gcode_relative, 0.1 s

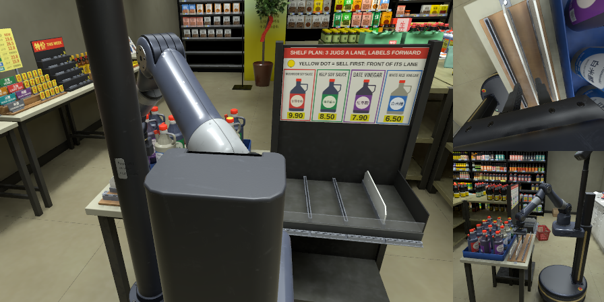R 456 399 106, 1 -2 -100, 100 -4 1, 30. Base. Camera -423 -52 642, 89 15 -44, 16 -99 -2

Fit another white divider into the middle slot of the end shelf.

G91 G1 X-0.5 Y4.6 Z-0.4
